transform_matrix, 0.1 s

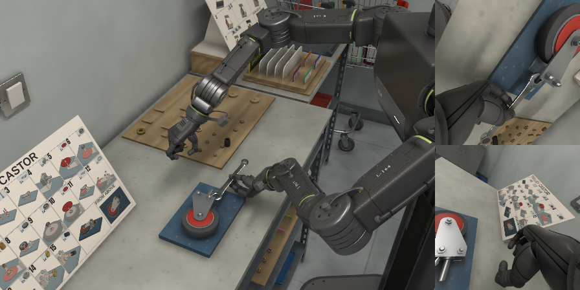R 625 -82 141, 0 0 -100, 90 43 0, 15, tips 14 20 91, 14 59 91, 5 36 62, -9 34 56, -18 33 50. L 489 -77 64, 76 -65 0, 0 0 100, 0, tips 13 -36 103, 20 -49 105, 5 -48 105, -8 -36 47, -18 -35 42. Base. Camera 580 904 938, -4 -79 -61, -100 5 0
right matrix: -0.431 0.902 0.001 0.625 0.902 0.431 0.000 -0.082 0.000 0.001 -1.000 0.141; gripper: 0.015; thumb: 0.014 0.020 0.091; index: 0.014 0.059 0.091; middle: 0.005 0.036 0.062; ring: -0.009 0.034 0.056; little: -0.018 0.033 0.050
left matrix: 0.654 0.003 0.757 0.489 0.757 0.003 -0.654 -0.077 -0.004 1.000 0.000 0.064; gripper: 0.000; thumb: 0.013 -0.036 0.103; index: 0.020 -0.049 0.105; middle: 0.005 -0.048 0.105; ring: -0.008 -0.036 0.047; little: -0.018 -0.035 0.042
base: 0.000 0.000 0.000

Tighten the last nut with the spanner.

right matrix: -0.431 0.902 0.001 0.626 0.902 0.431 0.000 -0.082 0.000 0.001 -1.000 0.141; thumb: 0.013 0.020 0.090; index: 0.014 0.059 0.092; ring: -0.009 0.034 0.055
left matrix: 0.654 0.003 0.756 0.486 0.756 0.003 -0.654 -0.080 -0.004 1.000 0.000 0.066; thumb: 0.013 -0.041 0.101; index: 0.019 -0.045 0.104; middle: 0.005 -0.045 0.103; ring: -0.008 -0.035 0.047; little: -0.018 -0.035 0.043
